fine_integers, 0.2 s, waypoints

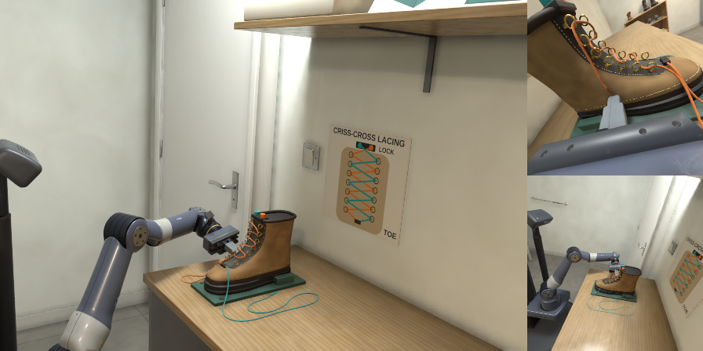R 579 48 72, 21 -94 -28, -97 -17 -17, 0. Base. Camera -205 -1167 642, 56 80 -21, 83 -56 6
57941,4842,7246,15051,-14446,13096,0,0,0,0

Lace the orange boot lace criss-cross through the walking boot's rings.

58096,4256,7123,15093,-14452,13054,0,-26,-20,-1
